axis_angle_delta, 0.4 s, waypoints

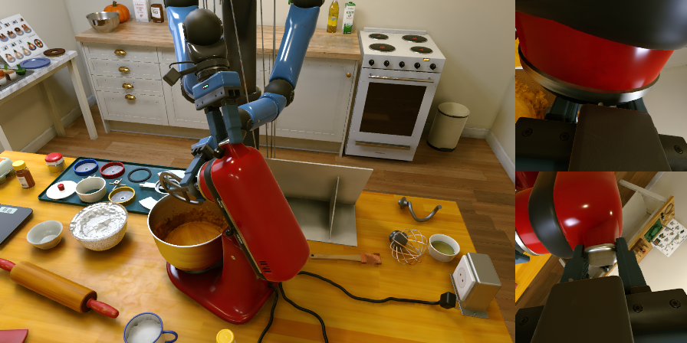R 770 -144 466, 61 12 -78, 59 58 55, 36. L 733 -222 322, 79 -54 -29, -12 -60 79, 44. Base. Camera 1371 -194 837, -79 14 -60, 17 98 1

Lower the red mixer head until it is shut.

right position: 0.2 0.2 0.0; rotation: -0.68 0.36 0.64 0.5; gripper: 0.0
left position: -0.1 0.0 -0.2; rotation: -0.08 -0.62 0.78 1.4; gripper: 3.4
base: 0.0 0.0 0.0
